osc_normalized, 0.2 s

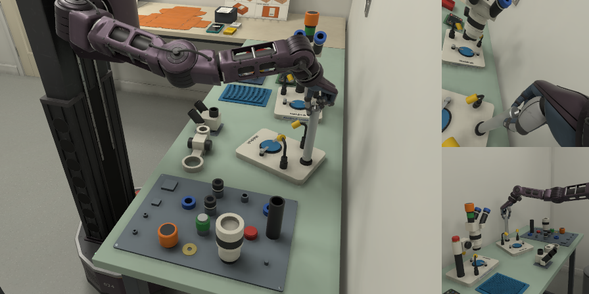R 684 -75 190, 0 0 -100, 70 71 0, 11, tips 13 22 105, 13 53 105, 5 37 59, -8 34 53, -18 34 48. Base. Camera 672 -918 651, -23 78 -59, 96 28 0

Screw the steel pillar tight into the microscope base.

[0.000, 0.000, 0.000, 0.000, 0.000, 0.000, 0.57, -0.011, -0.070, 0.010, -0.008, 0.065, 0.013, 0.000, 0.000, 0.000, 0.000, 0.000, 0.000, 0.000, 0.000, 0.000, 0.000, 0.000, 0.000]
